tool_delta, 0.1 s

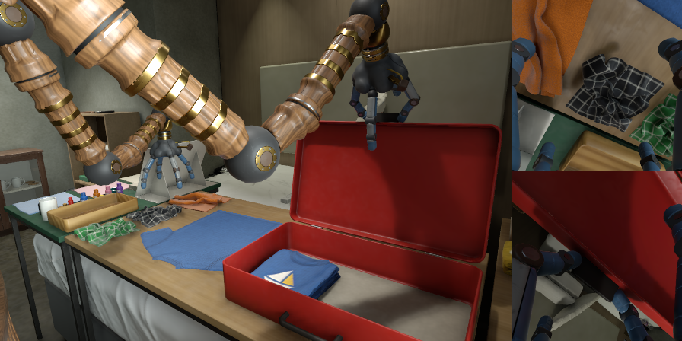R 348 74 894, 33 84 43, -79 0 62, 63, tips 0 -40 178, 116 0 177, 0 42 178, -116 0 177. L -393 350 1373, 0 100 0, 61 0 -79, 195, tips 0 110 179, 110 0 179, 0 -110 179, -110 0 179. Base. Camera 502, -1 23 97, 100 4 0

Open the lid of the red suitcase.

R498501506499501500485t500526488i501500499m502463482r499500499 L500500500500500500500
